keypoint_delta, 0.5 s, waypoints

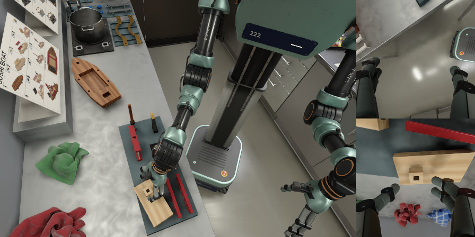R -51 821 232, -29 94 -19, 54 0 -84, 60, tips 0 -39 146, 12 38 147, -12 38 147. L 401 691 136, -29 94 -16, 23 23 95, 126, tips 0 75 145, 12 -74 147, -12 -74 147. Base. Camera 926, 6 83 56, 100 -8 0

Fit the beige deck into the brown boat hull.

R500502500505501494500499502t500502500i500498500m500498500 L500500500 B500500500
